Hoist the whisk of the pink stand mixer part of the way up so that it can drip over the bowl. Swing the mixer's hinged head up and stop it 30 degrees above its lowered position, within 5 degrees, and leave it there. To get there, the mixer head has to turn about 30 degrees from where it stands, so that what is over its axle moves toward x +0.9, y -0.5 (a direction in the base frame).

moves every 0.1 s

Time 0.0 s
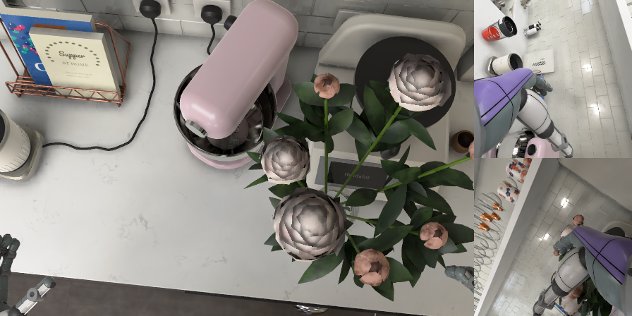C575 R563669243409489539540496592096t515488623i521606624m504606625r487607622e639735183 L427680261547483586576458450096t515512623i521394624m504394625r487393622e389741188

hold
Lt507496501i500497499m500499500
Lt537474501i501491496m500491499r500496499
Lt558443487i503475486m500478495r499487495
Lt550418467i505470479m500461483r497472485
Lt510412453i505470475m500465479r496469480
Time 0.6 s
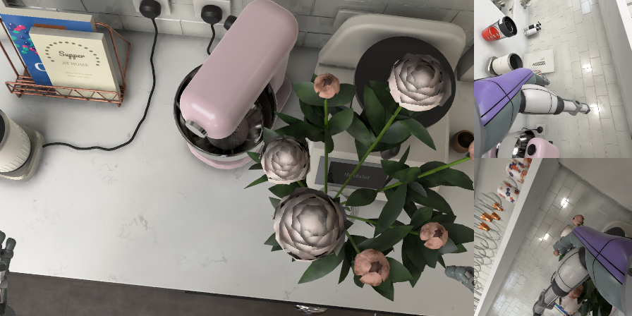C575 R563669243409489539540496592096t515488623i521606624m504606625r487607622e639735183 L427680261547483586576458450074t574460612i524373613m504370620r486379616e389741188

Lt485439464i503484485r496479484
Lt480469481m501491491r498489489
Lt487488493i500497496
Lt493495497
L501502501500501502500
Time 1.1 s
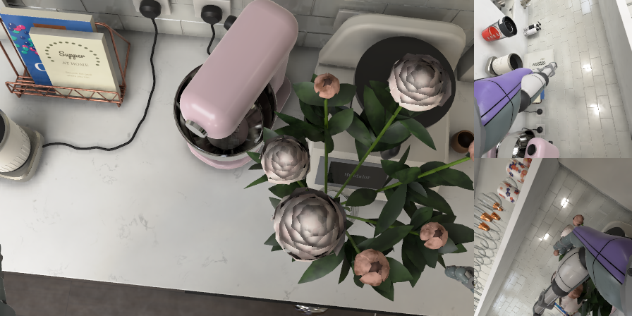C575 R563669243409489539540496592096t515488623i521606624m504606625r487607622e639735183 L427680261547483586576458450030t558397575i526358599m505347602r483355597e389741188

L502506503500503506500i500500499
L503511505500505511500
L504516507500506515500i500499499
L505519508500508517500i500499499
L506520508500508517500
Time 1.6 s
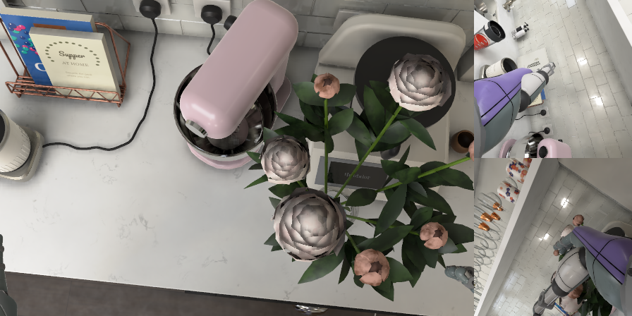C575 R563669243409489539540496592096t515488623i521606624m504606625r487607622e639735183 L429687264557493582578474443028t556396574i526360601m505347602r483355597e391748186

L507521508500508518500i500498498
L508521508501508518500
L508522509501509518500
L508523509501509517500i501499498
L508523509502509517500
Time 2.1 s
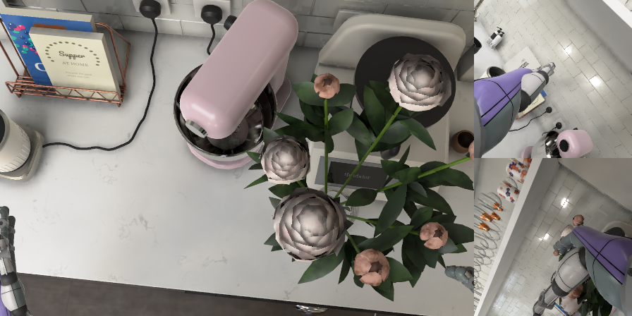C575 R563669243409489539540496592096t515488623i521606624m504606625r487607622e639735183 L434698268568512572573499431029t556396574i526358599m505347602r483355597e394756182

L509524509502509518500
L509525509502509518500i500499499
L509525509503508517500i500499499e504506490
L510527510503509517500
L511528510503509517500i500499498
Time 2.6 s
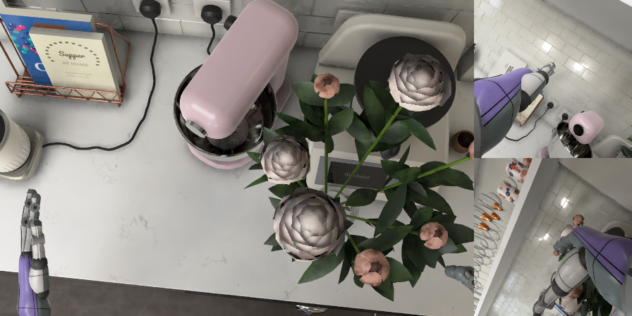C575 R563669243409489539540496592096t515488623i521606624m504606625r487607622e639735182 L439712272572531562558523421029t556396574i527359600m505347602r483355597e396760177

L512529510503508517500i500498497
L513531510504508518500
L514532510504509518500
L513532510504508517500
L514533510505508517500
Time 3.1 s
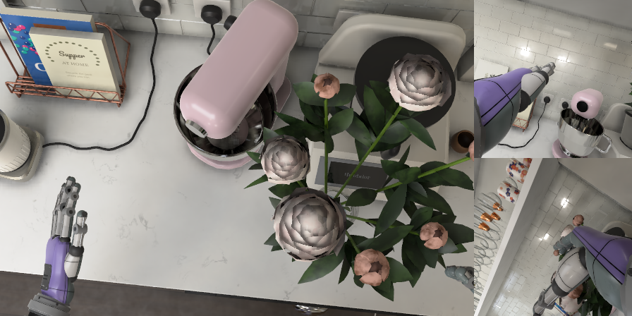C575 R563669243409489539540496592096t515488623i521606624m504606625r487607622e639734182 L445728277568549554535543417030t556396574i527357597m505347602r483355597e397761175

L514534510506508517500
L515536510505508517500
L516537510505507517500
L517538510506507517500e496492503
L517537510507507517500
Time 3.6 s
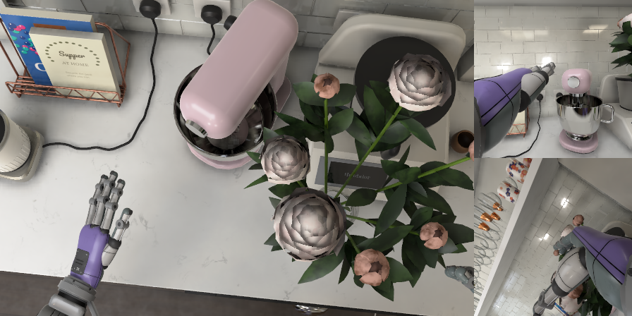C575 R563669243409489539540496592096t515488623i521606624m504606625r487607622e639735182 L453747282558563551508558419030t556396574i527357597m505347602r483355597e397760175

L518538511507507518500
L518538512507506517500
L518537512507505517500
L519537512508505517500
L518533512508504516500
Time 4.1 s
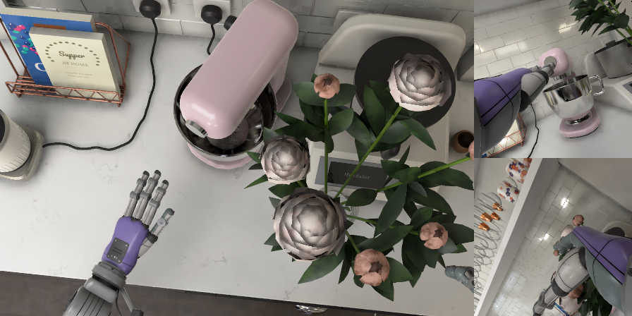C575 R563669243409489539540496592096t515488623i521606624m504606625r487607622e639735183 L462767288543572555480566428030t556396574i527357597m505347602r483355597e397761182

L515526511507503514500
L511519508505502511500
L508513506504501508500
L505507504502501504500
hold
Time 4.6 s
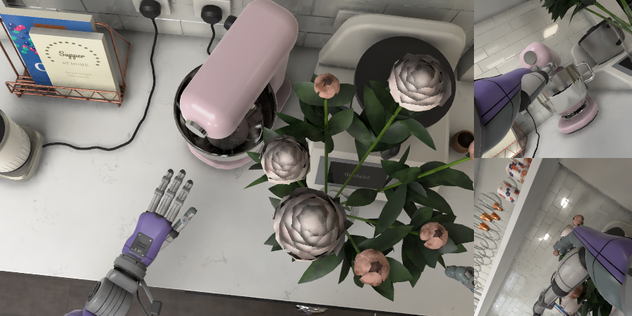C575 R563669243409489539540496592096t515488623i521606624m504606625r487607622e639735183 L467777292532574560466568435030t556396574i527357597m505347602r483355597e401768187

hold
hold
L507501513
L514502528
L519502539
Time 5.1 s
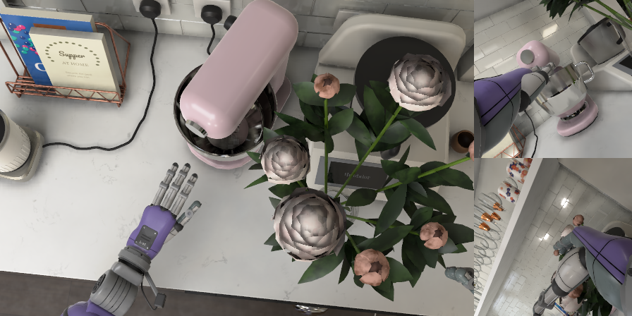C575 R563669243409489539540496592096t515488623i521606624m504606625r487607622e639735183 L470777298532574560466568435030t556397574i527357597m505347602r483355597e403770194

L519501539
L519499535
L516498530
L511494521
L506488513
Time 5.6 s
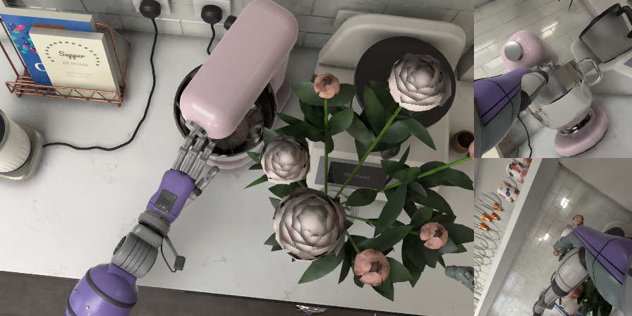C575 R563669243409489539540496592096t515488623i521606624m504606625r487607622e639735183 L478776314532574559465567435030t556396574i527357597m505347602r483355597e411774211

L503482505501501500500
L500478502
L500468502503501501500m500496496
L501462504i500499499
L502460506503501500500r499498498
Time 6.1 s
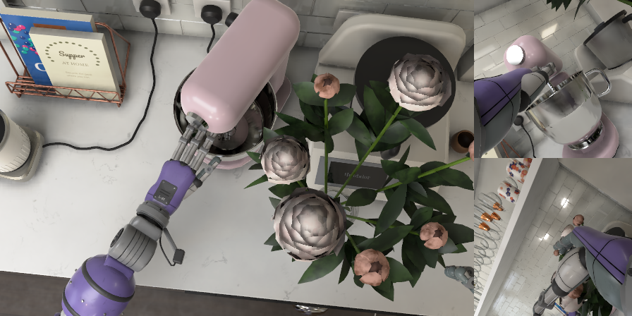C575 R562669243409489539540496592096t515488623i521606624m504606625r487607622e639735183 L479765316532574560464568436028t556396574i527357598m505350606r483357599e410770216

L503460507503501500500m499497496e495480518
L504462509503501500500i500498498m499495494e497480519
L505465509503501501500i500498497r499497496
L505471509m499493492
L505476508502501500500i500498497m499492491r499496496
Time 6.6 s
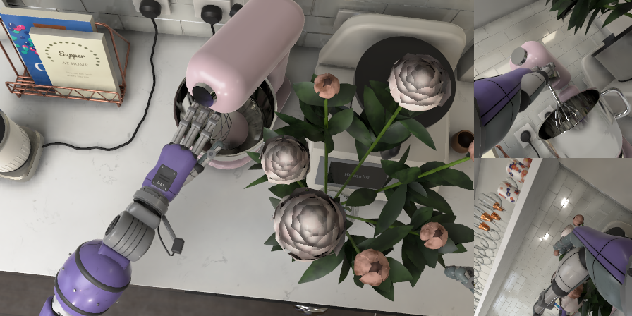C575 R562669243409489539540496592096t515488623i521606624m504606625r487607622e639735183 L480749320531572562462569438027t556396574i527357598m504352608r482357599e410762225

L504482506m500491490
L503487505m500490489r500497496
L501492503502500500500m500490488r500497496
Li500500501m500490488r500497495
Lm500488484r500498498
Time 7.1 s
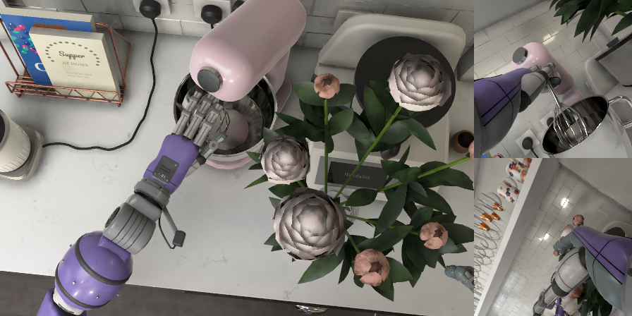C575 R563669243409489539540496592096t515488623i521606624m504606625r487607622e639735183 L482745322532572562462569439029t556396574i527355595m504351606r482354596e411760228

L500497499i500501501m500489485
L500498498i501500500m499488485r500499499
L497501492i500500499m499490487
L492506485i500501500r500501501
L485509475i500501501m500490486r500502502
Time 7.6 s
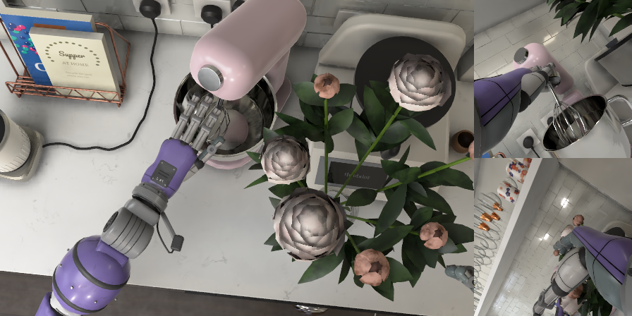C575 R563669243409489539540496592096t515488623i521606624m504606625r487607622e639735183 L480745320532571563462570440032t556396574i527357597m504343597r482353595e409760225

L480510466m500494492
L476507461m501503504
L477504461m501507510
L481502468m500508511
L488502478e486485473
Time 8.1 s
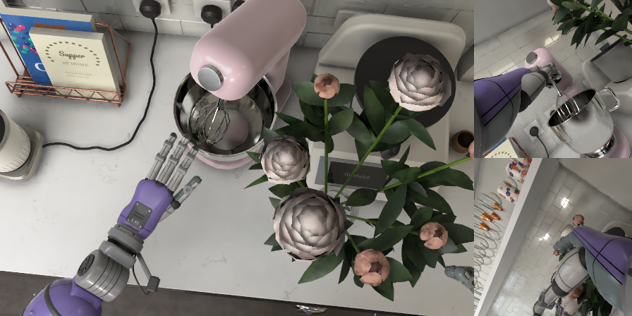C575 R563669243409489539540496592096t515488623i521606624m504606625r487607622e639735183 L470747302532570563462571441030t556397574i527357597m504347602r482355597e395751205

L494501490m500501500
Lm500501500
L499501500m500501500
Lm500496495
hold
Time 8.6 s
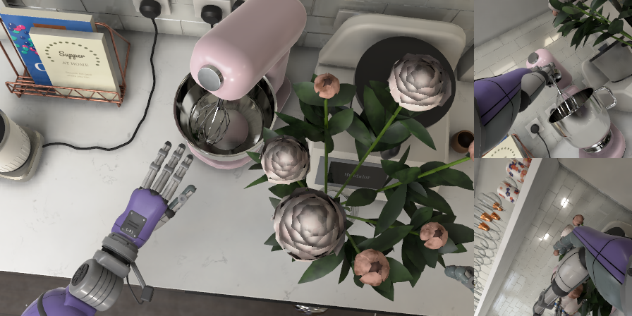C575 R563669243409489539540496592096t515488623i521606624m504606625r487607622e639735183 L468748299532571563462570440027t556396574i527357597m504352609r482355597e394750202

L500500500
hold
Lm500501500
Lm500497496
hold
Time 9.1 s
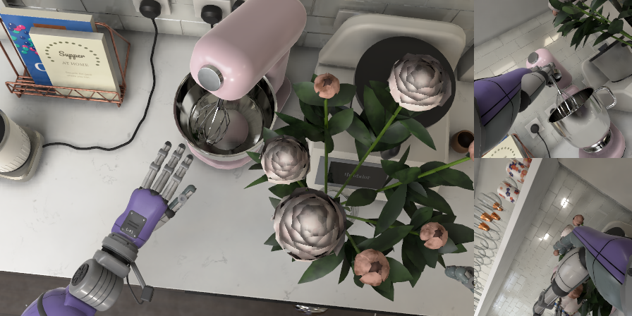C575 R563669243409489539540496592096t515488623i521606624m504606625r487607622e639735183 L468748299532571563462570440028t556396574i527357597m504351608r482355597e394750202

hold
hold
hold
hold
hold
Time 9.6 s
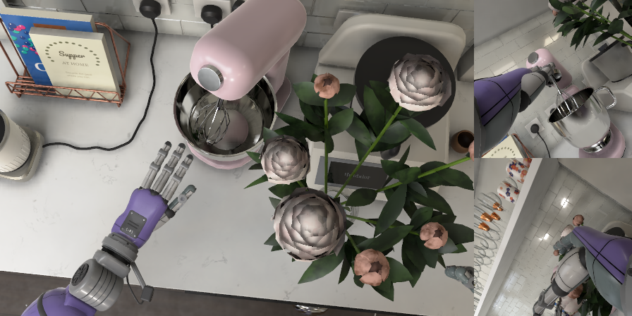C575 R563669243409489539540496592096t515488623i521606624m504606625r487607622e639735183 L468748299532571563462570440028t556397574i527357597m504350606r482355597e394750202

hold
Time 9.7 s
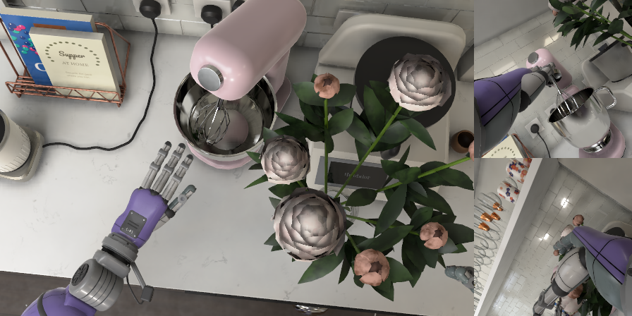C575 R563669243409489539540496592096t515488623i521606624m504606625r487607622e639735183 L468748299532571563462570440028t556397574i527357597m504350606r482355597e394750202

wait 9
Lm500501500
Lm500497496
Lm500496495
hold
hold
hold
hold
hold
Lm500501500
Lm500497496
done
